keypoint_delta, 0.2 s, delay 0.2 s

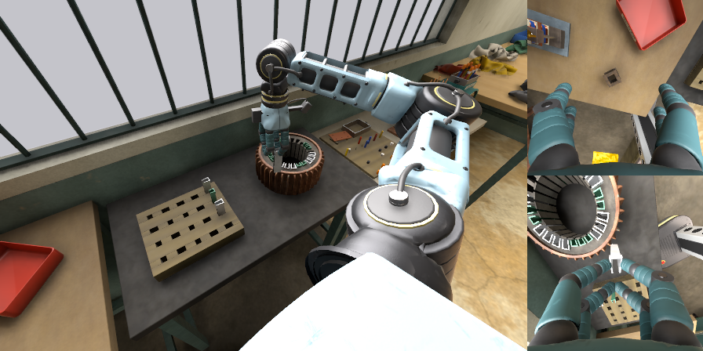R 24 379 460, -1 100 -2, 27 -2 -96, 10, tips 18 -12 131, 19 14 132, -19 6 130, -19 -6 130. L -539 305 -2, 0 100 0, 66 0 75, 112, tips 19 66 131, 19 -66 131, -19 -66 131, -19 66 131. Base. Head -49 46. Camera 592, 0 72 69, 100 0 0

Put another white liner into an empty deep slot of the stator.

R596501598507499490496499507t500510496i500483493m500488494r500512494 L500500500 B500500500 E501500
